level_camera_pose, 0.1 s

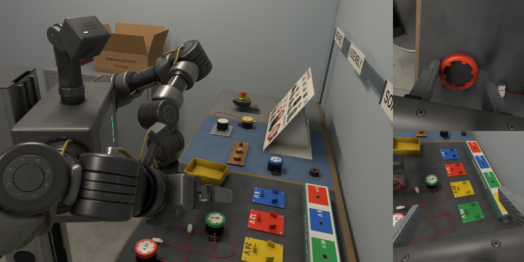R 12 345 456, 53 54 65, 85 -37 -38, 110. L -61 603 741, 0 100 0, 96 0 -29, 53. Base. Camera 633, 2 43 90, 100 -4 0
R503586364553554565585463462110 L485651435500600500596500471053 B500500500

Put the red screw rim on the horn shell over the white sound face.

L486640440500600500597500475049
